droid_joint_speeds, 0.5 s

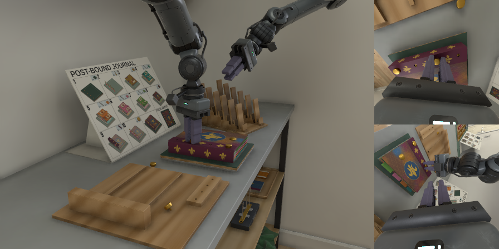R joints 5 75 -44 130 -21 0 133, 337 -145 1061, 30 79 -54, 16 52 84, 13. L joints 72 7 -114 85 -62 -15 51, 392 12 891, 0 0 -100, 89 -45 0, 16. Torso joints 662. Base. Camera 23 872 1220, 39 -87 -29, -91 -41 -1

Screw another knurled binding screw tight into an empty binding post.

[0.00, 0.01, 0.00, 0.00, 0.00, 0.00, 0.01, 0.86, 0.27, -0.16, -0.40, 0.06, 0.30, 0.27, -1.84, 1.00, -0.002, 0.000, 0.000, 0.000]
